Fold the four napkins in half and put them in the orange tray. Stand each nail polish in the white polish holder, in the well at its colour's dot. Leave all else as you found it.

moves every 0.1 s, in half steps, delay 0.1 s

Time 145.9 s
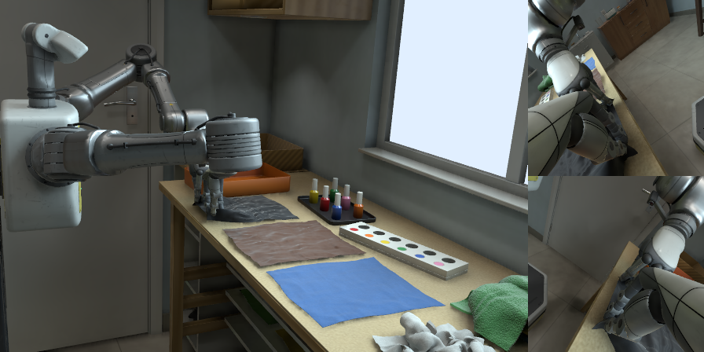C515 R470622619500600500459500591000t517540635i525554636m507554637r488552631e487553512 L459622644500600499459500591000t517458635i526445636m506446637r489449632e399532728

R494510498t502520493 L494510498t502483494
Rt502520493 Lt502483494
Rt502520493 Lt502483494
R498500500t502520493 Lt502483494
Rt502520493 L498500498t502483494
Rt502520493 L498502498t502483494
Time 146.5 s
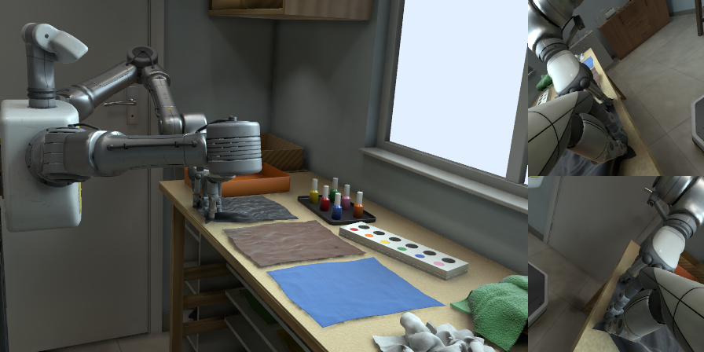C515 R469624619500600500459500591000t517540635i525554636m507554637r488552631e487555512 L459624644500600499459501591000t517458635i526445636m506446637r489449632e400533728

R498502500t502520493 L498504500t502483494
R498504500t502520493 L498504500t502483494
R498504500t502520493 L498504500t502483494
R498502500t502520493 Lt502483494
Rt502520493 Lt502483494
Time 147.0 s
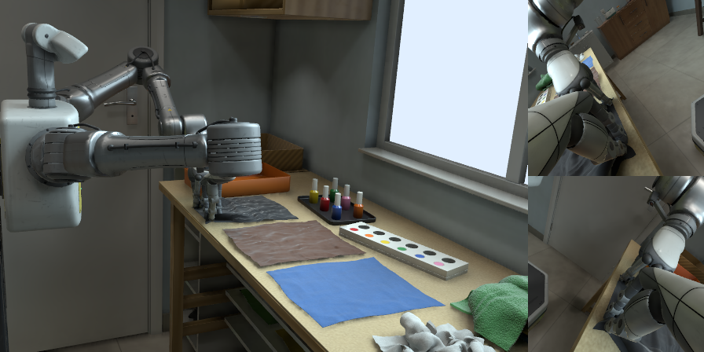C515 R470625619500600500459500591000t517540635i525554636m507554637r488552631e487555512 L459625644500600499459501591000t517458635i526445636m506446637r489449632e401534728

Rt502520493 Lt502483494
Rt502519493 Lt502483494
Rt502520493 Lt502483494
R498500498t502519493 L498500498t502483494
Rt502519493 Lt502483494
Rt502519493 Lt502483494
R500500500t502519493 L498502500t502483494
Rt502519493 Lt502483494
R498500500t502519493 Lt502483494
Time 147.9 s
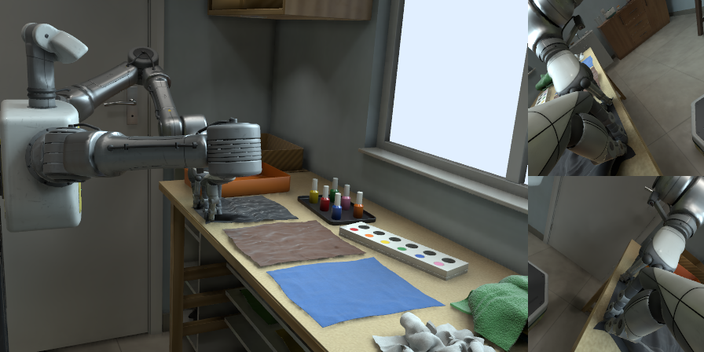C515 R470625619500600500459500591000t517540635i525554636m507554637r488552631e487556512 L459625644500600499459501591000t517458635i526445636m506446637r489449632e401534728

Rt502519494 L496500500502500500500t502483494
R498502500t502519494 Lt502483494
R498500498t501514496i498495498m500498498r500504501 Lt501488496i498504499m500502498r500495501
R500498496t498494499i500513501m500515500r500517502 L496498502t498507499i500487502m501485500r499480502
R500498494t496475500i501527502m500529500r500538502 L496496504t496527499i500472501m500468499r500461502
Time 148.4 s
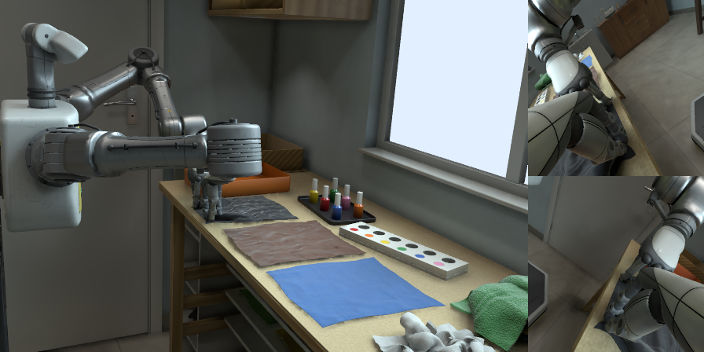C515 R470625619500600500459500591000t517541635i526555636m507555637r488552632e487556512 L459625644500600500459500591000t517457635i526445636m506446637r489448632e401534728

R502498494t495468499i501530500m500535500r500530500 L496496504t495533499i501464500m500463500r500469500
R500498494t496474499i499522499m500522499r500517498 L496498504i499473497m499476498r501484498
R498498498i498520497m500519499r500509497 L496498500i498480496m500481499r500492497
R496496500i499509498m500519498 L498498498i498495498m500482498
R498496500t500499500i500504499m500521498 L498496498i500499500m500482499
